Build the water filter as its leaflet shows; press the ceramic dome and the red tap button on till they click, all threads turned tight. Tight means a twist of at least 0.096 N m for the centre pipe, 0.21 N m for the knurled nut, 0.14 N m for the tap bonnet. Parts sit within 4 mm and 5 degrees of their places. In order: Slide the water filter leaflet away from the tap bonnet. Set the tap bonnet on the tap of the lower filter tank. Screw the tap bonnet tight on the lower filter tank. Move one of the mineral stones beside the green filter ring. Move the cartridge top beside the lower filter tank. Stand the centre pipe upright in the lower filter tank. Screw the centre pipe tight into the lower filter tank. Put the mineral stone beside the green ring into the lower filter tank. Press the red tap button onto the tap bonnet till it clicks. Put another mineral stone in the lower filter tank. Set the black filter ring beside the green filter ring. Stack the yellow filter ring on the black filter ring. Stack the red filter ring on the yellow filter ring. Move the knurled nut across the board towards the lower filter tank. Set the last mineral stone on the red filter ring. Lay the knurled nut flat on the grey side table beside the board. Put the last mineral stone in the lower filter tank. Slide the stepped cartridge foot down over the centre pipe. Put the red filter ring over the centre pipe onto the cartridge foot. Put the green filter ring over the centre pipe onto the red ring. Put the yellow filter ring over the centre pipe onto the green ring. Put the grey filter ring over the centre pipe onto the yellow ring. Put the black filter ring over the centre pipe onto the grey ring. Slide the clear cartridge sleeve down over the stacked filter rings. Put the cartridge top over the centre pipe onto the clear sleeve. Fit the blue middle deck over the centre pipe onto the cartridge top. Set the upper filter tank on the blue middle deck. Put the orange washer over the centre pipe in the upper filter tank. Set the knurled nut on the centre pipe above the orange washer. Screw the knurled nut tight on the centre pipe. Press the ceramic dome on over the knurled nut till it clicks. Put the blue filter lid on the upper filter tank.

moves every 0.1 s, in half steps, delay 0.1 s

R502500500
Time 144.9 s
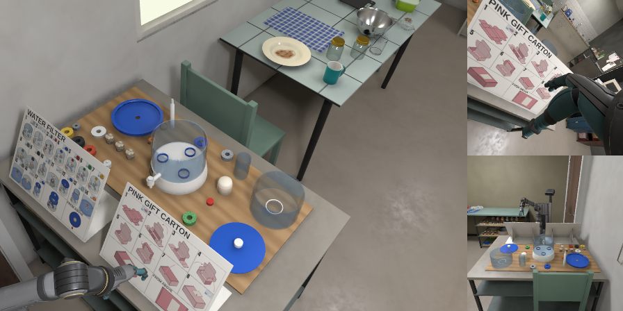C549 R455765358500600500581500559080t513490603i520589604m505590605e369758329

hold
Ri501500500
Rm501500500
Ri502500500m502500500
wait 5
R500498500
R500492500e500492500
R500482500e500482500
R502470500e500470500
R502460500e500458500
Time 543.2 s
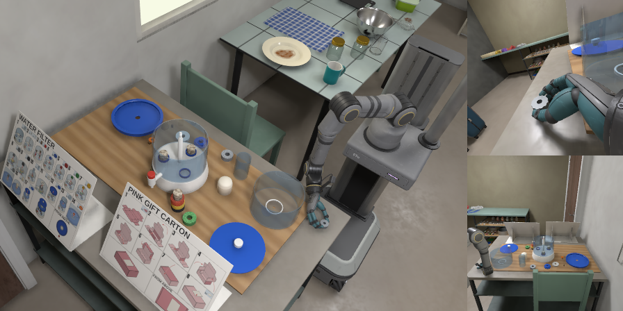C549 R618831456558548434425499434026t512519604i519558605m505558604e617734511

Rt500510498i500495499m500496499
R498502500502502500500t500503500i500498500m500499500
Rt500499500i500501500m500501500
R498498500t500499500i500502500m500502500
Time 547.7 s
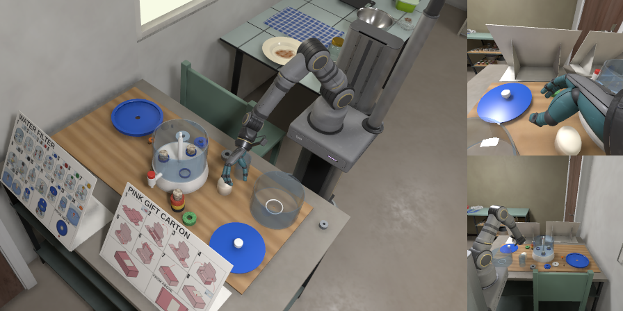C549 R532796471527575440410497457044t513511604i520568605m506568605e583700532

hold
hold
hold
hold
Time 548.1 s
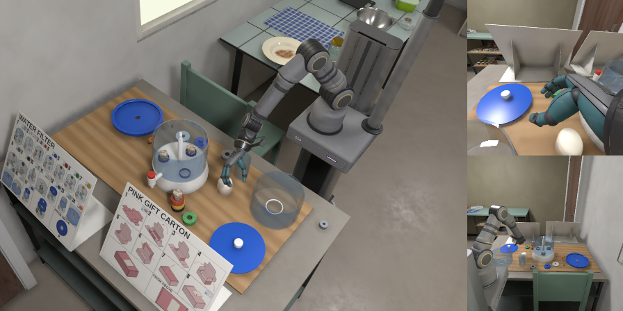C549 R531796471527575440410497457044t513511604i520568605m506568605e582700531

R490486499502502502500
R477476497506502503500
R451478492517506508500
R424490487526508513500
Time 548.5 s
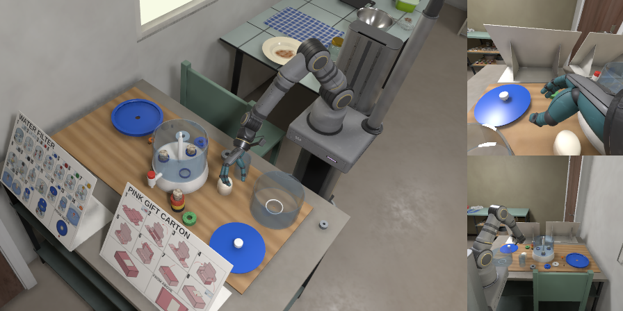C549 R530794471526576441410497457044t513511604i520568605m506568605e583699532

R399504484534512518500
R385512481539512520500
R377516480541514521500
R373516479541514521500
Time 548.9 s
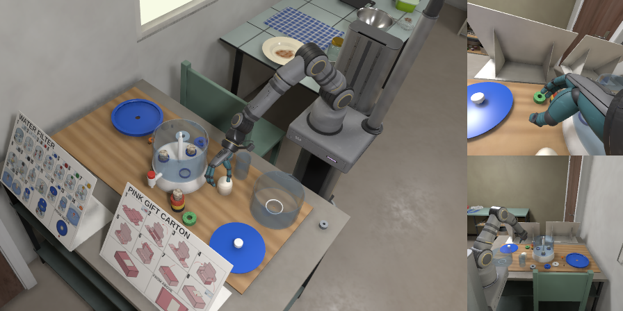C549 R515795469516587454408497462044t513511604i520568605m506568605e581701529

R369518479541516521500
R370516477543514521500
R383512478541512519500
R401508478536510518500
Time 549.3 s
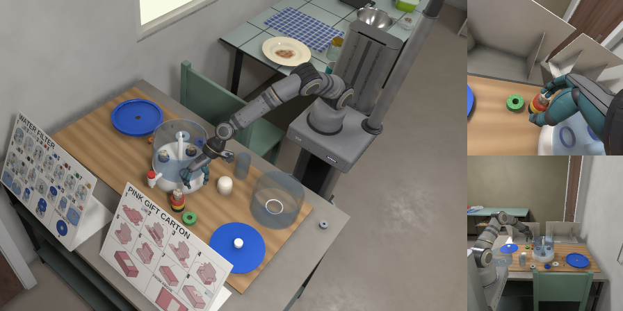C549 R496798467506596471406496467044t513511604i520568605m506568605e578712516

R423506481530508515500
R444506486523506511500
R467506492
R483504496
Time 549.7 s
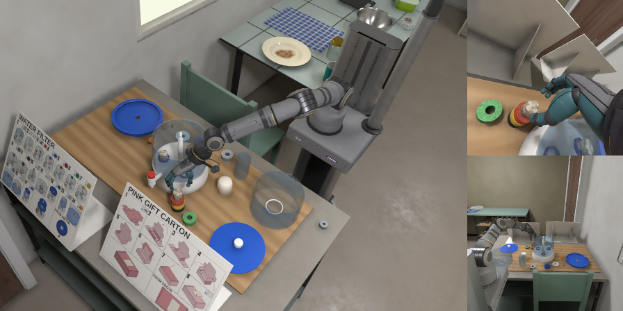C549 R481800465497599489405494471044t513511604i520568605m506568605e577728505

hold
hold
hold
hold
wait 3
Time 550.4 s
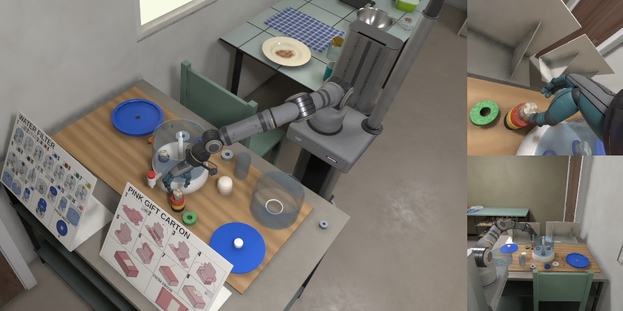C549 R480800465496600491404493471044t513511604i520568605m506568605e577732504

R500498502
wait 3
R502510500500502500500
R502520500500502502500
R502532500
R500536500
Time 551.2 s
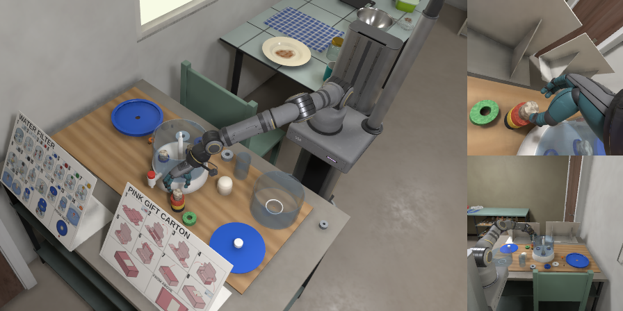C549 R480802465495600491404493472044t513511604i520568605m506568605e577732504

R500540500
R500540500
R500530502
hold
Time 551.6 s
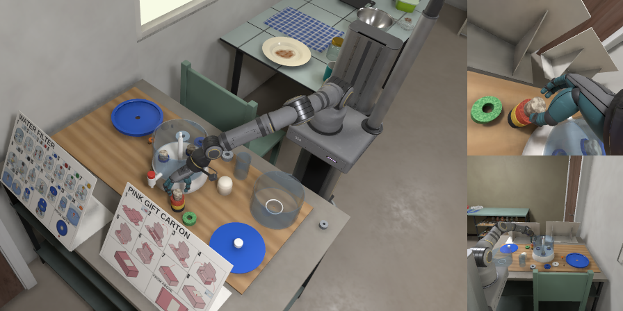C549 R480808465495600492404493472044t513511604i520568605m506568605e576735503

hold
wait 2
R500500500t500503500i500497500m500497500
Rt500505500i500495500m500495500
Rt500505500m500495500
